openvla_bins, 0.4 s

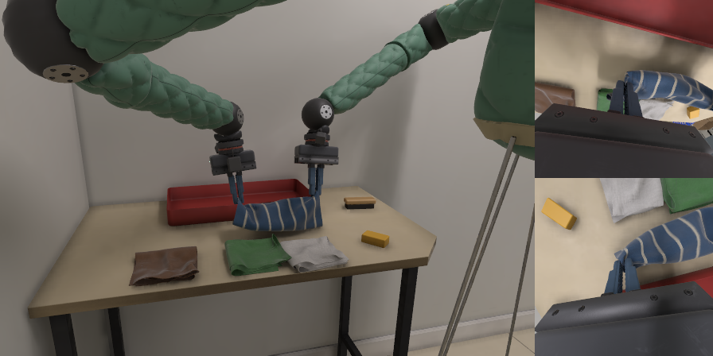R 129 35 1010, -4 100 -3, -98 -4 -22, 7. L -76 54 971, 13 98 16, 97 -16 19, 4. Base. Camera 417, 0 -96 -28

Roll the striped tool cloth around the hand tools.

129 128 124 119 127 126 16 129 129 124 123 128 127 0 128 128 128
